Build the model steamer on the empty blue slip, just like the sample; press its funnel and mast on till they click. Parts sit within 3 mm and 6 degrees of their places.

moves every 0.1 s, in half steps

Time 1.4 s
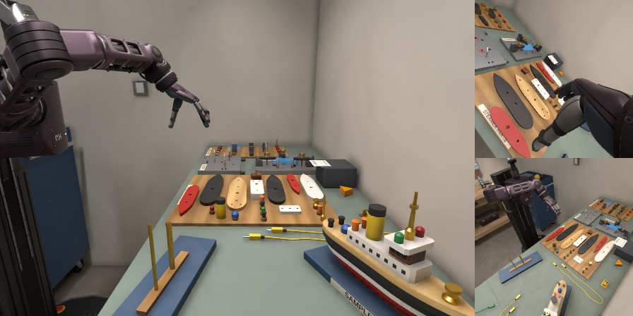C515 R464528451500600500598500522081t513490603i518589604m503590605r489590602l476588586e411485385

R498498501
R499496503
R499486503e499488498
R497472503e499474498
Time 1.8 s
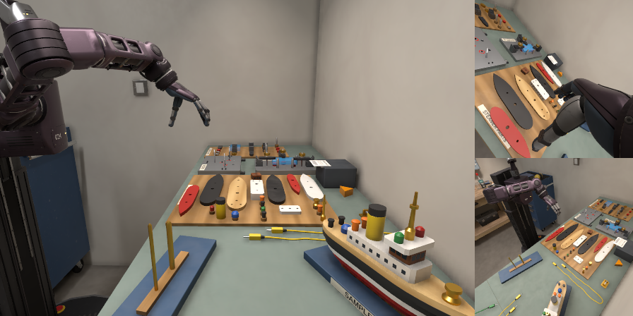C515 R465526451500600500598500522081t513490603i518589604m503590605r489590602l476588586e411484386

R496458502e499460498
R496450502e499454498
R498440501e497448499
R499444503e498452501
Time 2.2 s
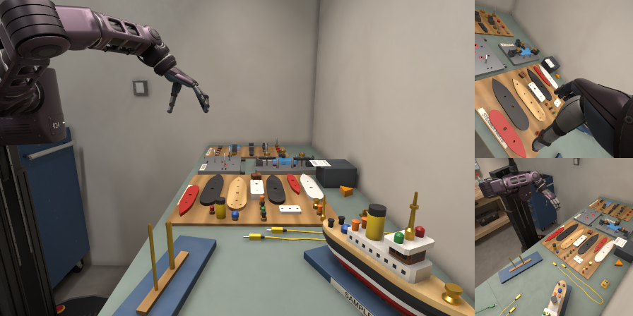C515 R464516451500600500598500522081t513490603i518589604m503590605r489590602l476588586e411475386

R499454503e500458500
R497458503e499460498
R498458501e499458498
R498456501e499458498
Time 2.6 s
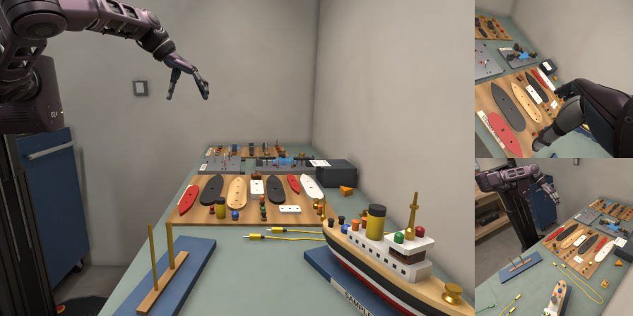C515 R464507451500600500598500522081t513490603i518589604m503590605r489590602l476588586e411467386

R498456501e499458498
R497460503e499458498
R497456503e499456498
R497454503e499456498
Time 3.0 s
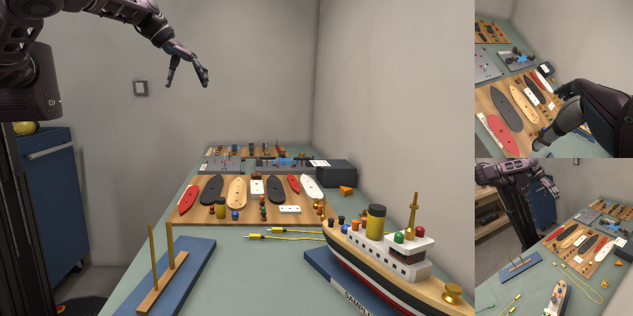C515 R464499452500600500598500522081t513490603i518589604m503590605r489590602l476588586e411458386

R498454501e499456498
R498456501e499458498
R498458501e499458498
R497462503e501460497
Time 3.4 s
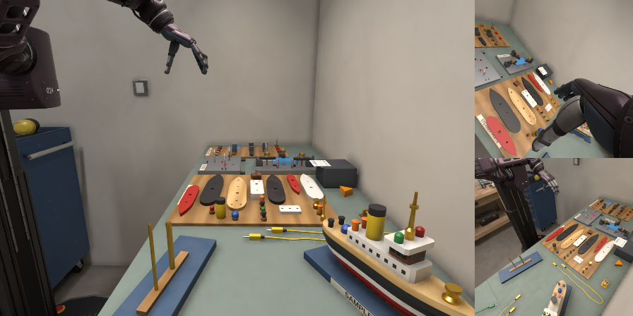C515 R465490451500600500598500522081t513490603i518589604m503590605r489590602l476588586e411449386

R497474503e501468497
hold
hold
hold
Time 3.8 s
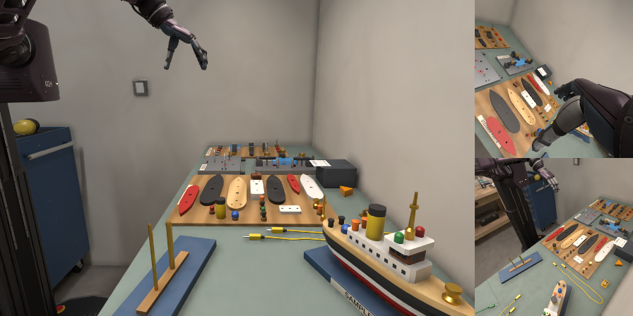C515 R464488452500600500598500522081t513490603i518589604m503590605r489590602l476588586e411445385

hold
hold
hold
B501496506
B502490517
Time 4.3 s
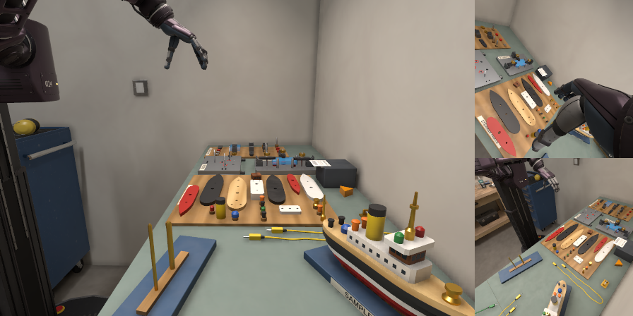C515 R465488453500600500597500523081t513490603i518589604m503590605r489590602l476588586e411445385

B503482530
B505476541
B507469552
B508464560
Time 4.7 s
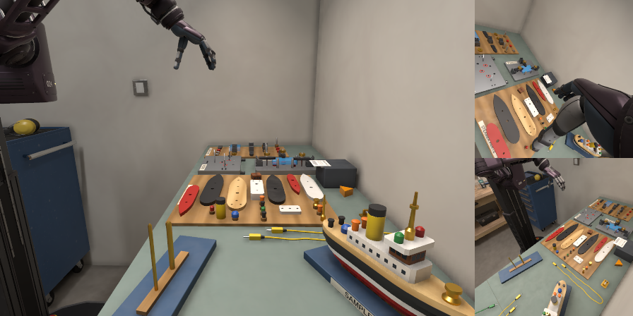C515 R470488460500600500593500536081t513490603i518589604m503590605r489590602l476588586e424445387

B509460568
B510458572
B511455577
B511456576
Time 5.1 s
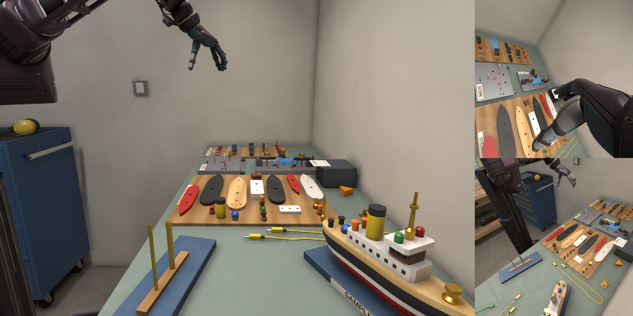C515 R477488475500600500583500555081t513490603i518589604m503590605r489590602l476588586e448445393

B512456576
B511457574
B510459569
B508464562
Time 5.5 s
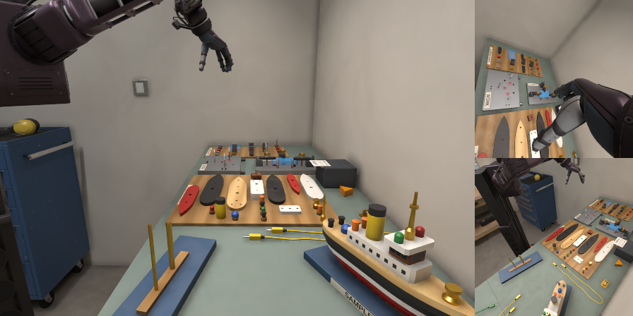C515 R481488490500600500569500572081t513490603i518589604m503590605r489590602l476588586e470445405

B507469553
B505475544
B504481532
B502488520
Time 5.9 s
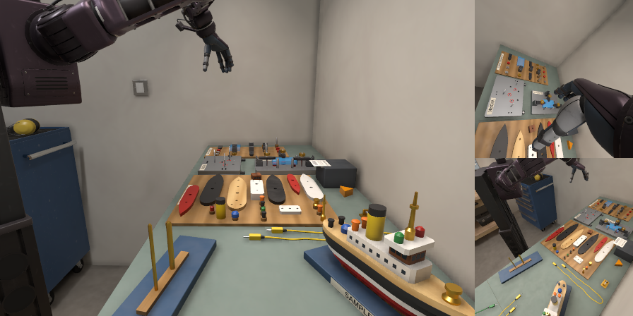C515 R481488500500600500560500580081t513490603i518589604m503590605r489590602l476588586e483445414

hold
hold
hold
hold
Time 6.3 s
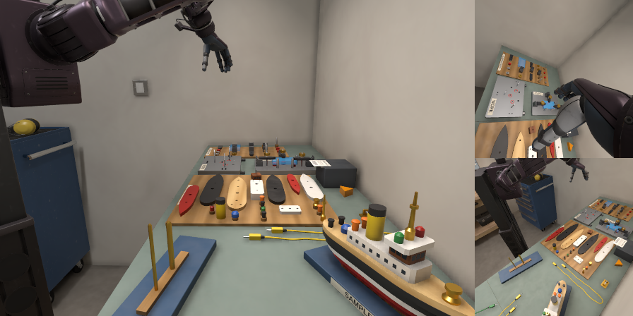C515 R481488500500600500560500580081t513490603i518589604m503590605r489590602l476588586e484445415

hold
hold
hold
hold
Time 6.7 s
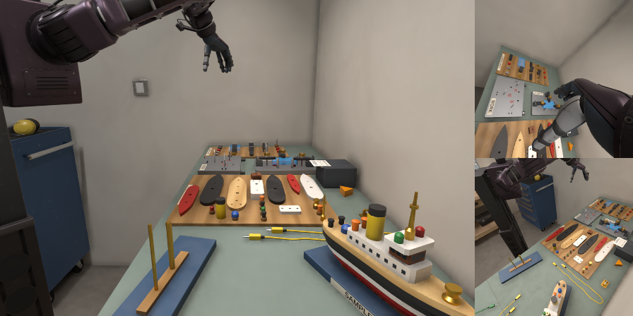C515 R481488500500600500560500580081t513490603i518589604m503590605r489590602l476588586e484445415

R496498501
hold
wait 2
Ri501500500r500493501l500499501
Rm501500500r500468497l501483506
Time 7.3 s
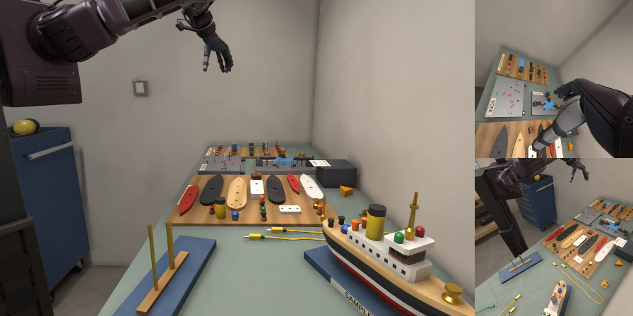C515 R481488500500600500560500580081t513490603i518589604m503590605r489589602l476588586e484445415

Ri502500500m502500500r501447475l505456499
Rr502454458l506447476
Rr502476461l504464460
Rr501495479l502487468
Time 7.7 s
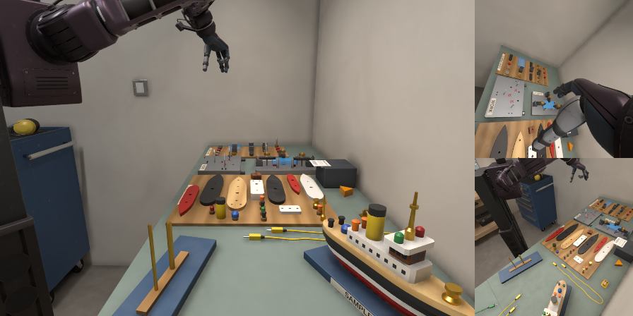C515 R481488500500600500560500580081t513490603i520589604m505590605r491534565l482532567e484445415

Rr500500491l500500485
Rr500500495l500501495
R496500501r500500498l500501497
R493502504502502507500r500500499
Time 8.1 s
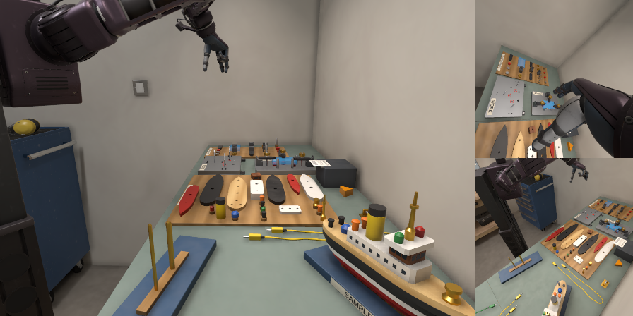C515 R481488500500600500560500580081t513489603i520589604m505590605r492533556l482533551e484445415

R484504510507508517500
R476508518512516531500
R468510524516522545500e505514506
R463508533520528558500e505516504
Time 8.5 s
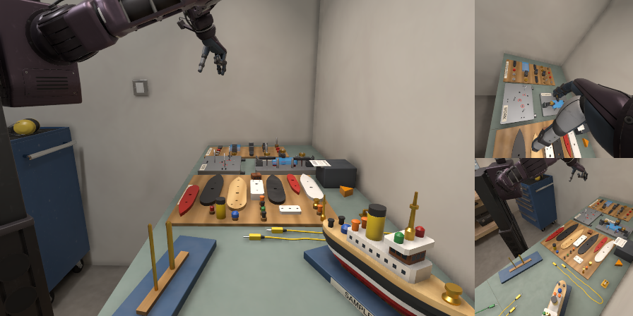C515 R477489503481598508566507575081t513489603i520589604m505590605r491533556l482533550e484447416

R459502540522536572500e507520504
R457494545524546587500e509526505
R463486554524556599500e509530505
R474476559523564611500e509534505
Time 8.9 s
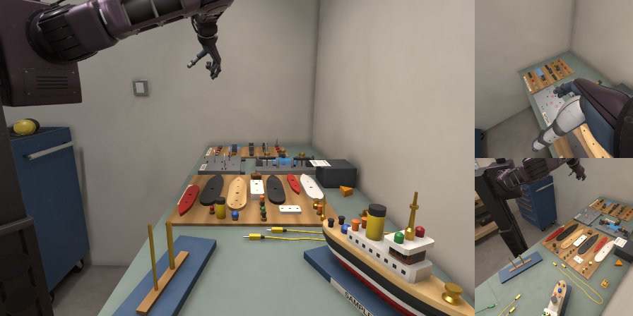C515 R468488513438570535574538556081t513489603i520589604m505590605r491533556l482533550e486451417

R492464562521572623500e509538505
R516454563517578637500e510542503
R547452560514582646500
R579458555511586656500
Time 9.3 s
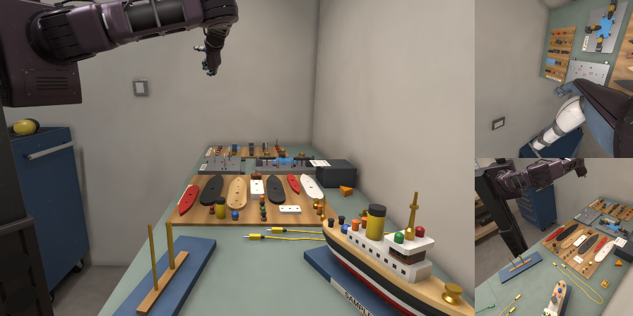C515 R470477527436498577535588532081t513489603i520589604m505590605r491533556l482533550e488459419

R611474542511588662500
R638492527513590671500
R659518507516588674500
R672548485520588675500
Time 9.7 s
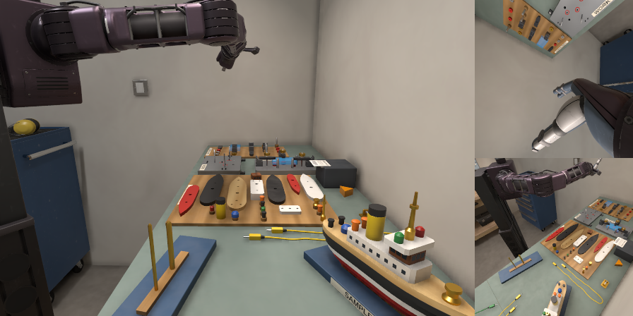C515 R500474534522462590451576544081t513489603i520589604m505590605r491533556l482533550e489469419

R675580461526590677500
R663604439532592669500
R645624421539594660500e500546494
R623638404542596651500e499544491
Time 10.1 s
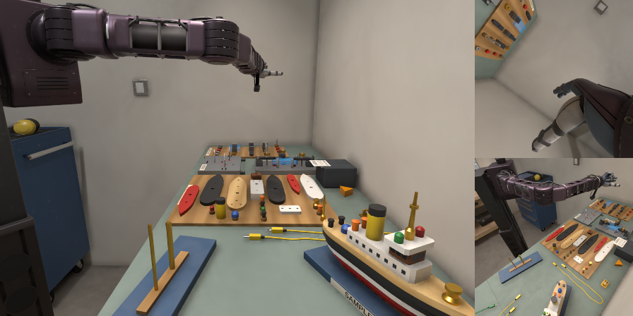C515 R536496522585520548453491588081t513489603i520589604m505590605r491533556l482533550e489479418

R599644394546600637500e497542491
R574646389546600625500e495538488
R549640387545600608500e495534488
R530630388540598594500e495534488
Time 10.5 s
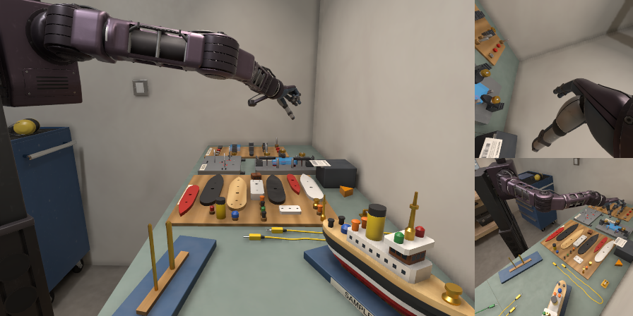C515 R552527499558581511543458579081t513489603i520589604m505590605r491533556l482533550e488487416

R512614397534592579500e495530490
R499600406530586568500e497522491
R490584417523576555500
R487568431516566543500
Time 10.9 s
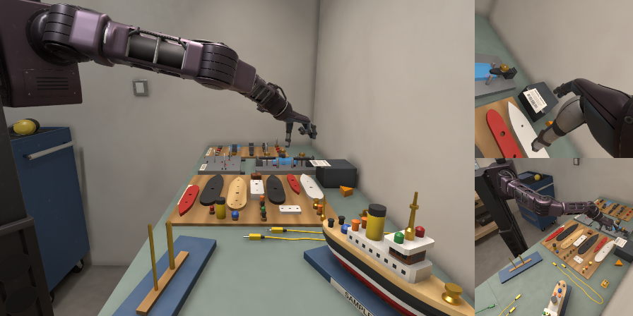C515 R552549479518598508594481529081t513489603i520589604m505590605r491533556l482533550e487492413

R485552445513554533500
R486538458509540524500
R490522472504526514500
R494510486500512506500
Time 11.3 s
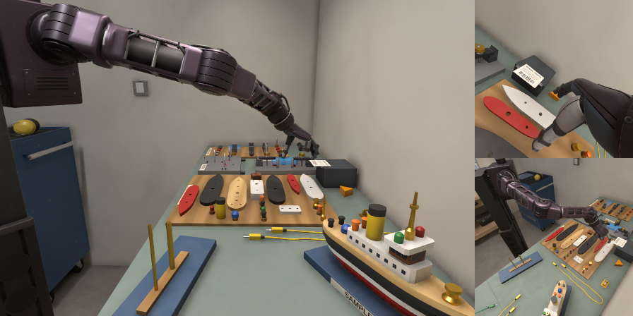C515 R550558470503599512600497499081t513489603i520589604m505590605r491533556l482533550e487494412

hold
R498498501500500500500
hold
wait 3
R496496501
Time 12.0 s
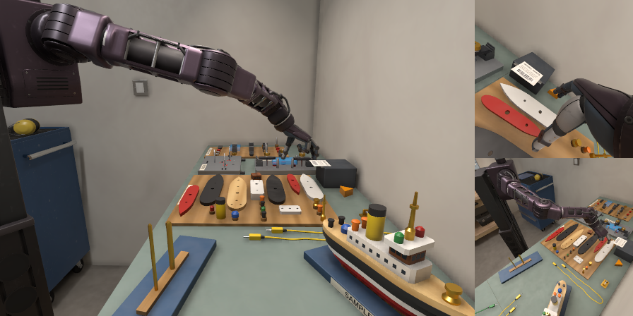C515 R550558470502599512600498497081t513489603i520589604m505590605r491533556l482533550e487495412

R494496500
hold
hold
hold
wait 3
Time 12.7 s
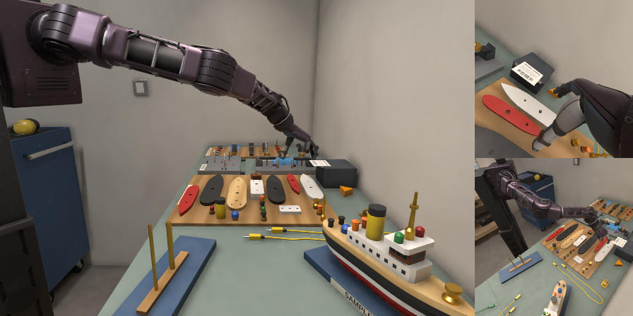C515 R549558470502599512600498497081t513489603i520589604m505590605r491533556l482533550e487495412

R491508510496500499500t500511501i500486501m500488500
R483522522492500500500t500512501i500485501
R475538534487500500500t500513501i500487500m500488500
R469546539485500500500t500512500i500490500m500488500
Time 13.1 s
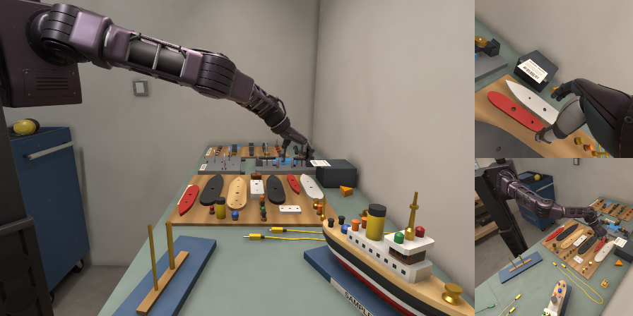C515 R547562473502600507600498497063t513501605i520574605m505578605r491533556l482533550e486497417

R472542536487500500500t500512500i500489500m500488500
R480530525490500499500t500511500i500495500m500489500
R488514511t500504500i500495500m500495500
Rt500503500i500498500m500497500
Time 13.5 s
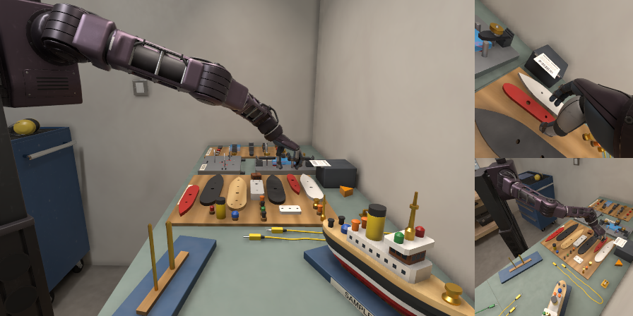C515 R543569479502600500600498497040t513513605i520566605m505565605r491533556l482533550e483501425

Rt500503499i500497499m500498499r500500499
Rt501513498i500493499m500493498r500500498l500500498
R498498501t500503500i500498500m500498500r500500499l500500499
Rt500498501i500502501m500501501
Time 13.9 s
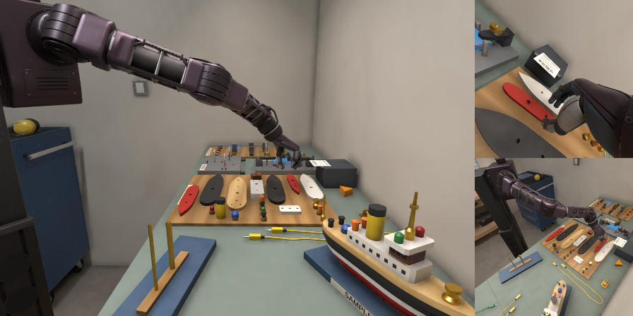C515 R543569478502600500600498497027t513521604i520560605m505560604r492533555l482533549e483501425

Rl500500501
B504502500
Rt500498500m500501500 B516506499
B530511499
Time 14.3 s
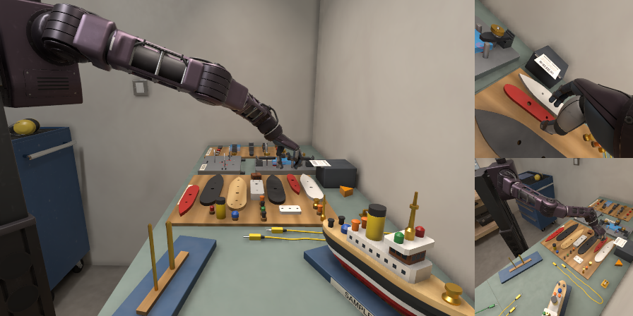C515 R543568480502600501600498497036t513515605i520564606m505563605r492533555l482533550e484501428

B539515499
B539515499
B531512499
B516506499
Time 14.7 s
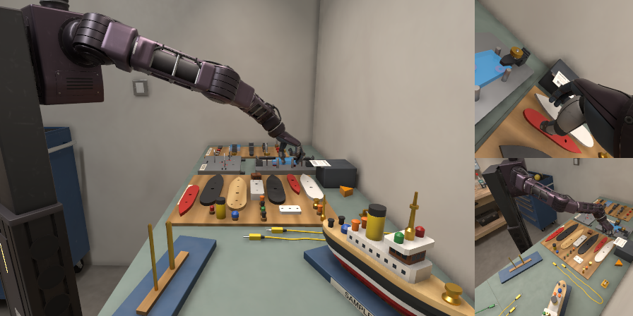C515 R549570499502600500600498497036t513515605i520564606m505564605r491533555l482533550e488501444

hold
hold
hold
hold
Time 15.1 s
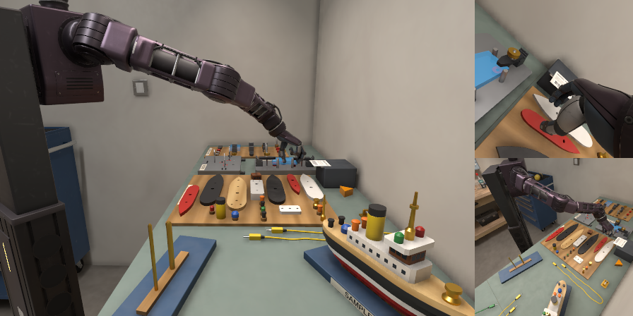C515 R549568496502600501600498497036t513515605i520564606m505564605r491533555l482533550e489501444

hold
hold
hold
hold
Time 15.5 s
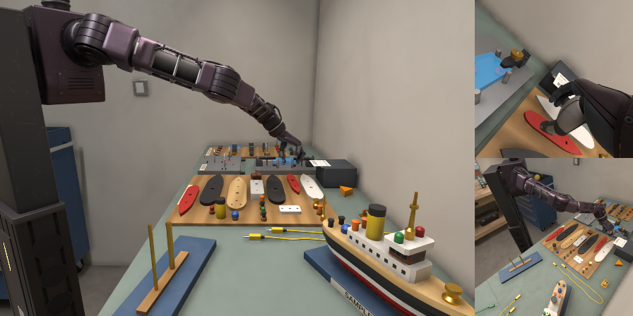C515 R549569498502600500600498497036t513515605i520564606m505564605r491533555l482533550e489501445

hold
hold
R497514503
R497530503
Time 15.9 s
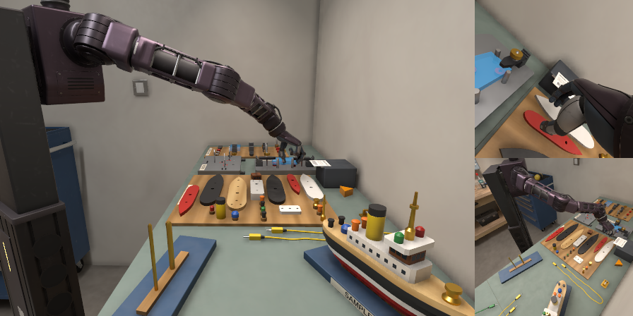C515 R549570498502600500600498497036t513515605i520564606m505564605r491533555l482533550e488501445

R497538503
R497532503
R495520503
R496506501500500500500
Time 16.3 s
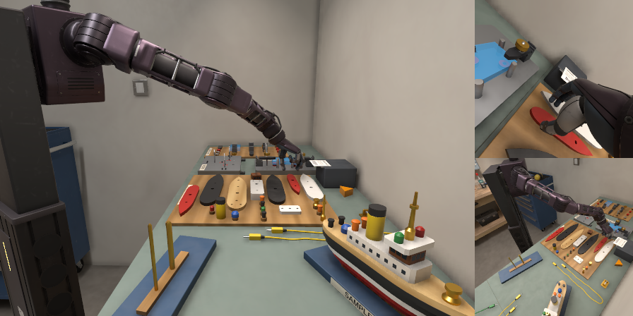C515 R549576498502600500600498497036t513515605i520564606m505564605r491533555l482533550e486505449

hold
hold
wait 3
R498508499
R501520498
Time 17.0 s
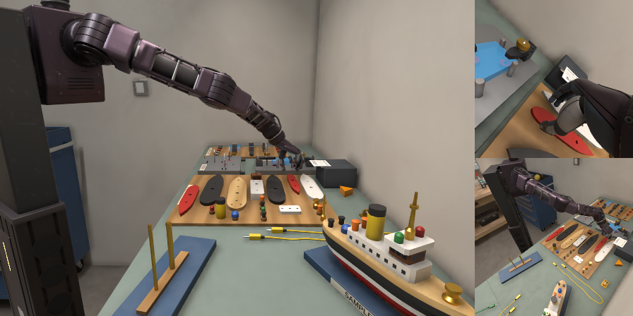C515 R549577498502600500600498497036t513515605i520564606m505564605r491533555l482533550e486505450

R498528499
R498526499
R498522499
R496518499
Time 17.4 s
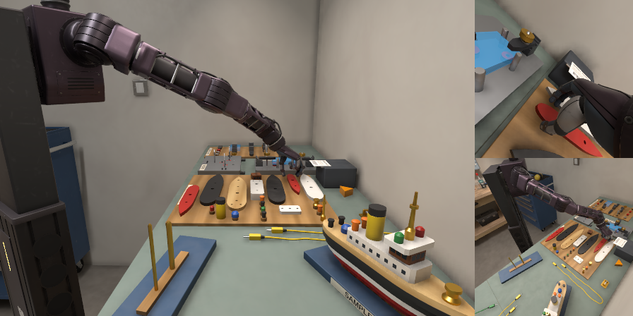C515 R549583498502600500600498497036t513515605i520564606m505564605r491533555l482533550e482509455

R496510499
hold
hold
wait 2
Rt500506500i500494500m500495500
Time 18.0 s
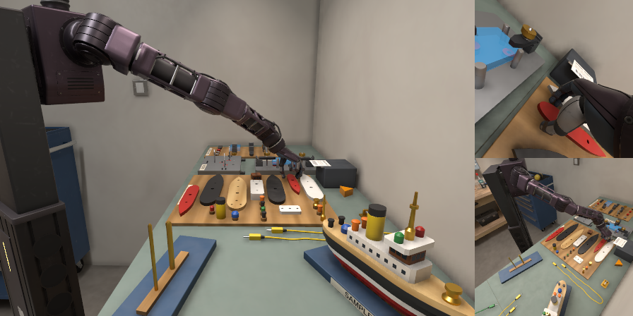C515 R549584498502600500600498497037t513515605i520564606m505564605r491533555l482533550e482509456

hold
Ri500493500m500495500
Rt500506500i500493500m500495500
Rt500506500i500493500m500495500
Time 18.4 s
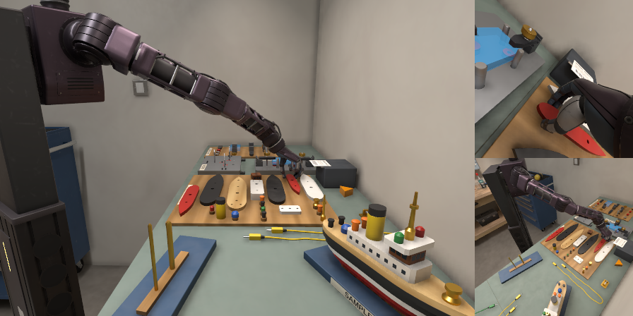C515 R549584498502600500600498497027t513518605i520556606m505558606r491533555l482533550e482509456

Rt500504500i500493500m500494500
Rt500506499i500497499m500498499
Rt500511497i499496498m500497498r500501499l501500499
Rt501517495i499495497m500496497r500500497l501500498
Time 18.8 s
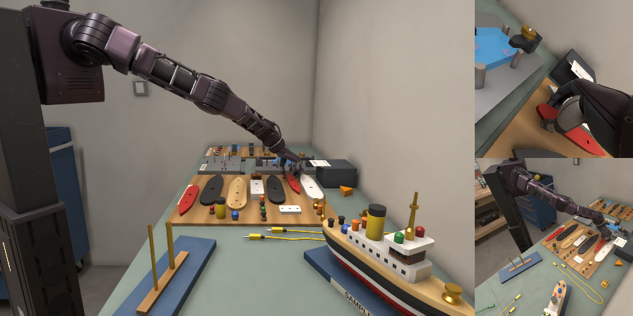C515 R549584498502600500600498497024t513518605i520554606m505556605r492534555l482533550e482509456

Rt501516496
R497500497i499493498m500494498r500500498l501500498
R495498490i499492498r500500498l501500498
R491498481r500500498
